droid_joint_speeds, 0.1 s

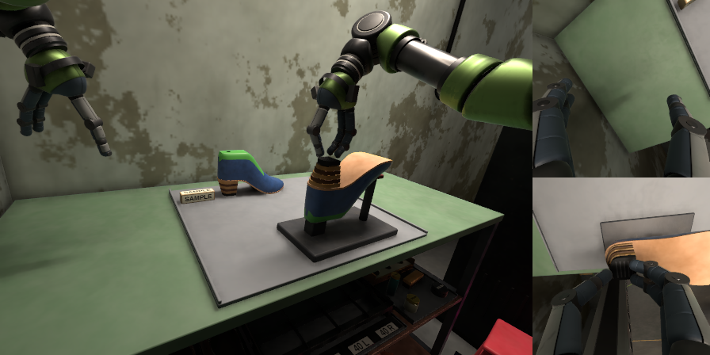R joints 10 -7 119 42 -107 104, 413 -208 234, 0 0 -100, -17 -99 0, 24, tips 0 -21 145, 12 20 147, -12 20 147. L joints 5 38 57 27 -112 40, 690 223 227, 25 -2 -97, -72 -67 -18, 126, tips 0 75 145, 12 -74 147, -12 -74 147. Torso joints 817. Base. Camera 96 241 342, 71 -62 -33, -64 -77 9

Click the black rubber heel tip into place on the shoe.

[-0.02, 0.00, 0.00, 0.00, 0.00, 0.02, 0.88, 0.000, 0.006, -0.010, 0.000, 0.000, -0.009, 0.000, 0.000, -0.009, 0.00, 0.00, 0.00, 0.00, 0.00, 0.00, 0.00, 0.000, 0.000, 0.000, 0.000, 0.000, 0.000, 0.000, 0.000, 0.000, 0.000, 0.000, 0.000, 0.00]
